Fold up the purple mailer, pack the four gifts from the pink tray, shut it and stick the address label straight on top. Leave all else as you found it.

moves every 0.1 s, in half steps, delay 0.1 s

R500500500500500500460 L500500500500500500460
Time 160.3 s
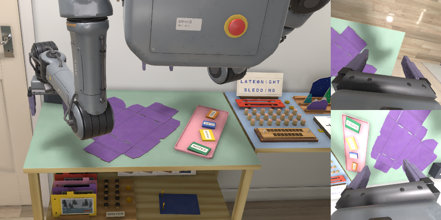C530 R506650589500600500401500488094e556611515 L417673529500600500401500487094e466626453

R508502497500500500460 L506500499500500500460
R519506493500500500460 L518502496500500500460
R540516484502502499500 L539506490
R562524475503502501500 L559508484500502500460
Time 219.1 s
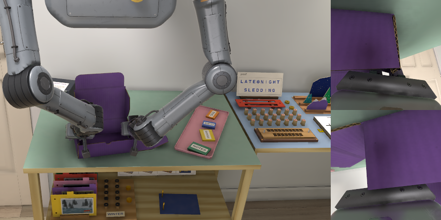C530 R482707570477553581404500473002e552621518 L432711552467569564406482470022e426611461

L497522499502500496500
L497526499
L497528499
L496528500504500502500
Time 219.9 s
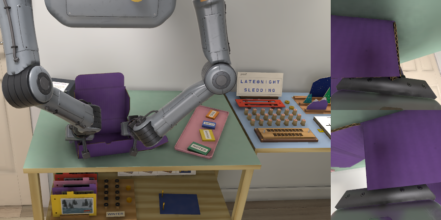C530 R482707570477553582404500473002e552621518 L432714551470574561405486471022e426612461

L495522503
L495512503514500503500
L496502505515500498500
L499494506516500495500
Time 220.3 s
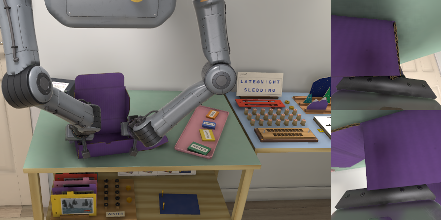C530 R482707570477553582404500473002e552621518 L432714551471574560405486471022e426612461

L499486506515500493500
L498484504513500494500
L499484503510500496500
L500490500
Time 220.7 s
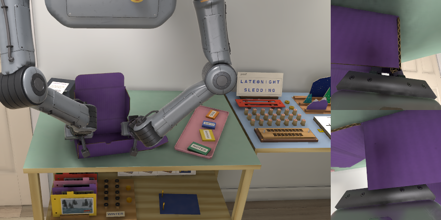C530 R482707570477553581404500473002e552621518 L433711552475572565405494470022e423611458

hold
hold
L499500498501500497489
hold
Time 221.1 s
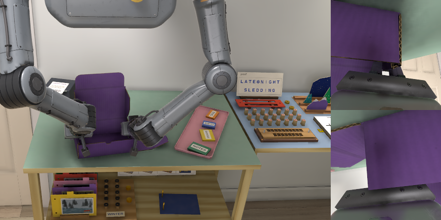C530 R482707570477553581404500473002e552621518 L433710552476571567405495470022e423610457

hold
hold
hold
L500502500500500500507
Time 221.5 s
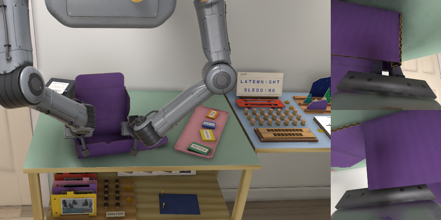C530 R482707570477553581404500473002e552621518 L433710552476571567405497470013e422610457

L500502500499500503500
L499502498498500508500
L496504498495500515500
L493504497495500518500
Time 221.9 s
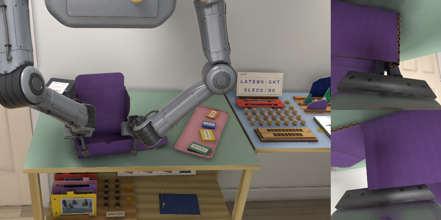C530 R482707570477553581404500473002e552621518 L432710552474571566405493470015e424610458

L492504498495500518500
L491506496495500515500
L493510497497500507500
L496514498500500500500
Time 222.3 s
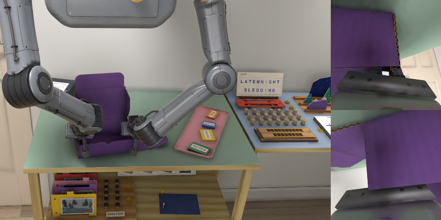C530 R482707570477553581404500473002e552621518 L432711552467570564406482470022e427611460

L499516498502500496500
L499520498502500496500
L499526498
L496528498
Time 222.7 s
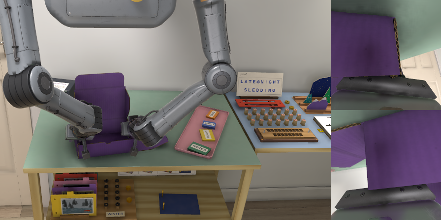C530 R482707570477553581404500473002e552621518 L432712552468570564406484470022e426612461

L496528498
L496528500
L496528500
hold
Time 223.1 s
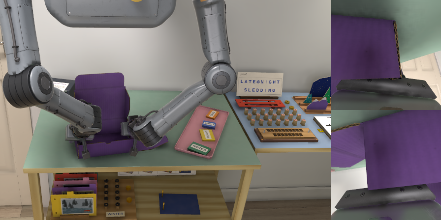C530 R482707570477553582404500473002e552621518 L432714551470573561405485471022e426612461

L494526501
L494524501512500504500
L495512503513500501500
L497500502516500499500
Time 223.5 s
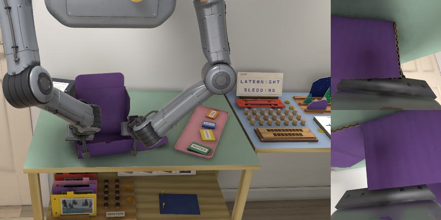C530 R482707570477553582404500473002e552621518 L432714551471574560405486471022e426612461

L498490504517498497500
L499486503515498493500
L499484503510500494500
L500484500507502496500
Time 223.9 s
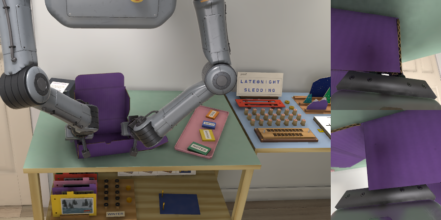C530 R482707570477553582404500473002e552621518 L433712552474572564405492470022e424611459

Le487498494
L499498498502500499500
hold
L500500500
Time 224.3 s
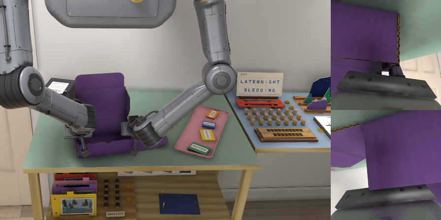C530 R482707570477553582404500473002e552621518 L433710552476571566405495470022e422610457

hold
hold
hold
L500502500
hold
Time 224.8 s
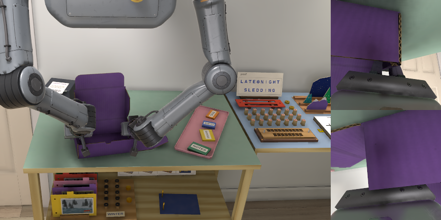C530 R482707570477553582404500473002e552621518 L433710552476571566405495470022e422610457

hold
hold
R490508495496500498511 L498500497500500500489
R486508492 L499500494501498497500
R486508492496498500500
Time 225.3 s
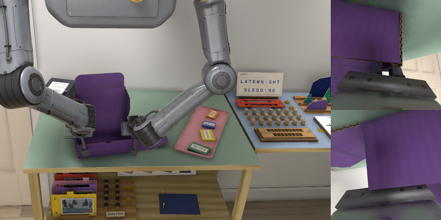C530 R482707569477553582404501473002e552621518 L433710552476571566405495470022e422610457

hold
hold
hold
hold
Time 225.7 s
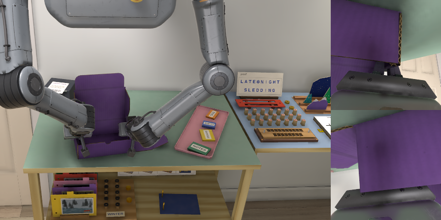C530 R480708569477554581404500472013e551622518 L432710552476571566405497469014e422610457

R500504500
hold
hold
hold
R503494493
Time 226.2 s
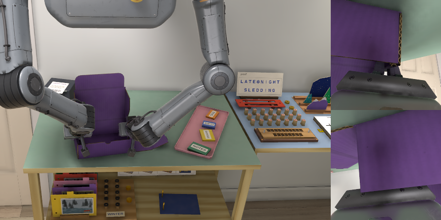C530 R480708569477554581404500472013e551622518 L433710552476571566405497469013e422610457

R506480487
R511462479
R515452479497498499517e543484501
R532458491491492501500e570474522
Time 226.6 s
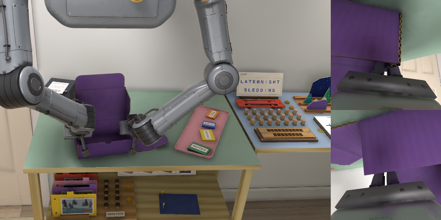C530 R481703566477555580404500472013e555620517 L433710552476571567405497469013e422610457

R551470513486488504500e595462542
R565484532479484508500e610446566
R572494542476480510500
R572502540475482513500
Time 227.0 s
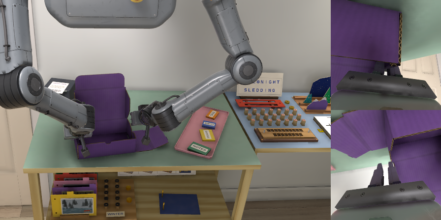C530 R493696568466564569408492463030e580608530 L433710551476571567405497469013e422610457

R563508529475486516500
R550514516473492521500
R543518508474498526500
R540522501474500526500
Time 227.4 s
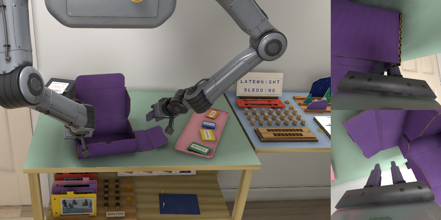C530 R506698574452570553414471459030e593594540 L433710552476571567405497469013e422610457

R538520500475502528500
R536520501475502528500
R537522498475502528500
R533522500477502527500
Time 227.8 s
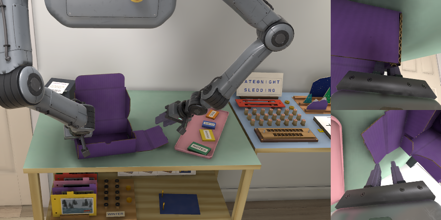C530 R513702574439568542420450466030e596590543 L433710552476571567405497469013e422610457

R527524502479502523500
R514528503486502516500
R500532504492500510500
R493528504496500505500
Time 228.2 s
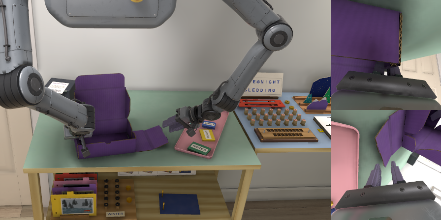C530 R519708574428562533431432477030e593594544 L433710552476571567405497469013e422610457

R493520504
hold
R498502501
hold
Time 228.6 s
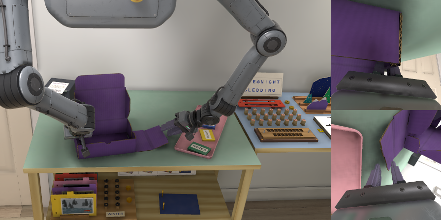C530 R518712575427561532432430478030e591596543 L433710552476571567405497469013e422610457

hold
R479500489
R457502480500500500478e488512500
R451502479
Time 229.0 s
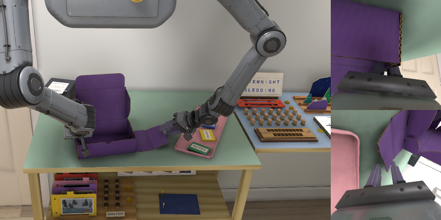C530 R515712574428561532432431478030e591596543 L433710552476571567405497469013e422610457

R461496487
R479478492
R480460491500500500500
R479454492504500488500
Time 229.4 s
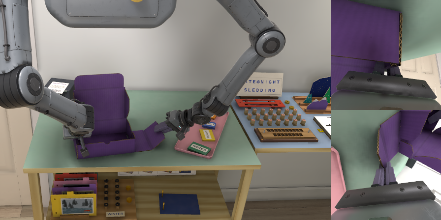C530 R508708571429562532431432478006e591596543 L432710551476571566405497469013e422610457

R476450492508500476500
R468452490511500469500
R461456487510500468500
R455462485510500468500
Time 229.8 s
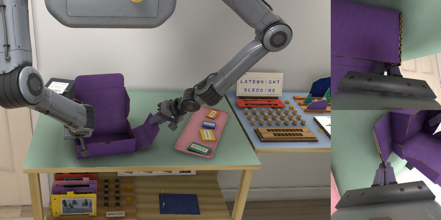C530 R502697569444574538417451474007e595592543 L432710551476571566405497469013e422610457

R450468484511498469500
R444474483510498470500e463546486
R442482482510500470500
R439492482511500469500
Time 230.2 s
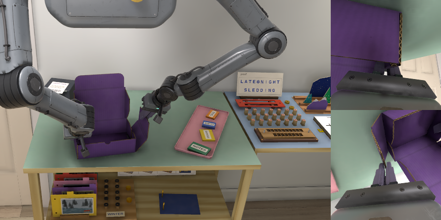C530 R494691567461582543409472470008e591597541 L432710551476571566405497469013e422610457

R442498482512498474526
R467496500516494492500
R499492517522488509500
R517486532526484519500
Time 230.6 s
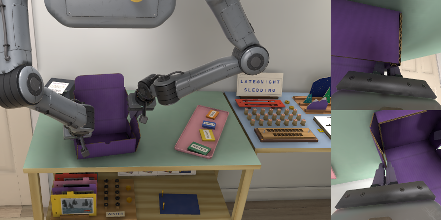C530 R486688564472581551407489466008e578609534 L432710551476571566405497469013e422610457

R520480532525482522540
R534482524515484517540
R546488516503488512534
R550492516497488511500e548442538
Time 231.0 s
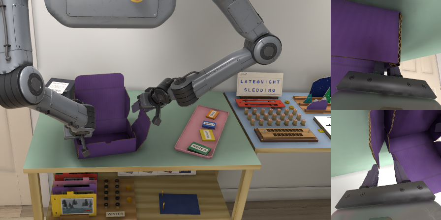C530 R493685570456569558413483454051e587601538 L433710552476571566405497469014e422610457

R554494518496488512500
R570502525496484517500
R583512526494480520500
R572522521492482517500
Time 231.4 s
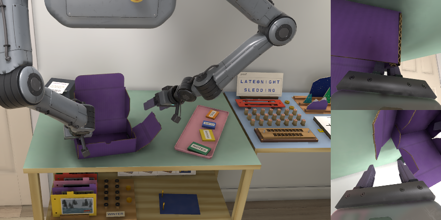C530 R506685575443565550421473445064e597588545 L433710552476571566405497469013e422610457

R550530516494486513500
R536536513496486512500
R534538512497486511500
R523544507497488511500
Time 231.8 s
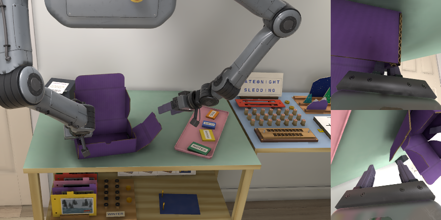C530 R518691579431560540431462438064e600581549 L433710552476571566405497469013e422610457

R508552502496490512500
R503556501496490512500
R496554498496488509500
R461544487497490507500
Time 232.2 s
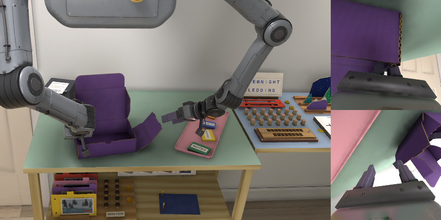C530 R520703579422554532441455433064e595589549 L433710552476571566405497469013e422610457

R423528475499494506506e463544505
R408494470e478522507
R413464474
R416454472
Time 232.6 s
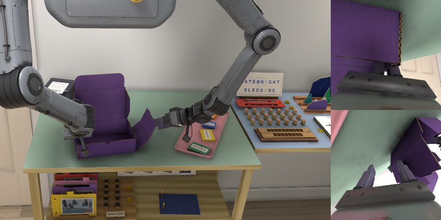C530 R504705574419552528445452432065e588597550 L432710551476571566405497469013e422610457

R412458468
R411474471
R416492472501502497487
R430502475502510492500
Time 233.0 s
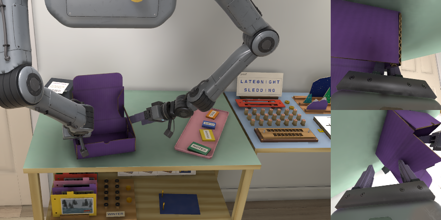C530 R485698568421553529444454432069e586600549 L431710551476571567405497469014e421610457

R455510485505520485477
R489514497508524479500
R501514502507524477500e477524474
R503518501508524476500
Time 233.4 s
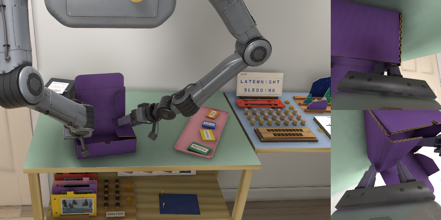C530 R479700566432561542430463439051e581606544 L432710551476571567405497469013e422610457

R499520498508524476500
R499524498507526474500
R500524500507526474500
R500524500508526476500
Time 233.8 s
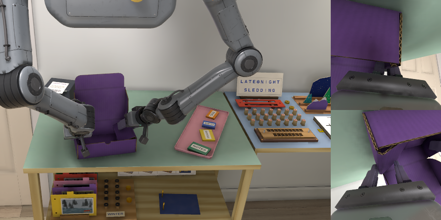C530 R479704566453568556414481452046e573612536 L432710551476571567405497469013e422610457

R501524502508526476485
R508518505506520480500
R516512507505514485474
R521508508502508492500
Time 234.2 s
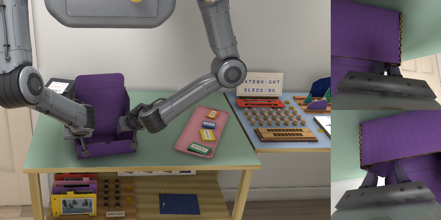C530 R479708566475571566406498466045e561619527 L433710551476571567405497469013e422610457

R516504507501504497473
R509504504
R510506505
R511510507501502490500
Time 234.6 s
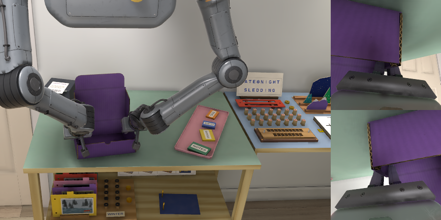C530 R482708566475570567405497468017e562618526 L432710551476571567405497470013e422610457

R511512507
R511514507501504487493
R513518506502504485504
R514520508504504483500
R514522508503504482500
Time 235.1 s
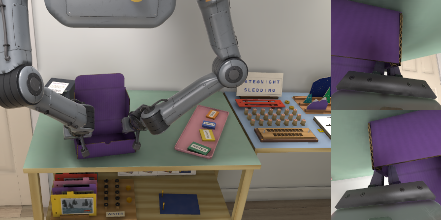C530 R482708566475570567406498467017e562619526 L432710551476571567405497470013e422610457

R514524508
hold
hold
hold
hold
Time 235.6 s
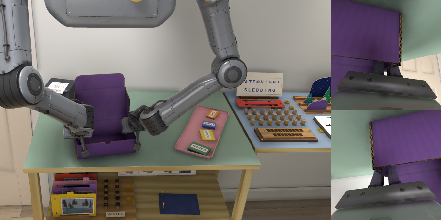C530 R482708566476569568406500467017e561619526 L432710551476571567405497470013e422610457

R517522508501506483510
R517520508502506480506
R517522508502506480500
Re472512501
R517524508
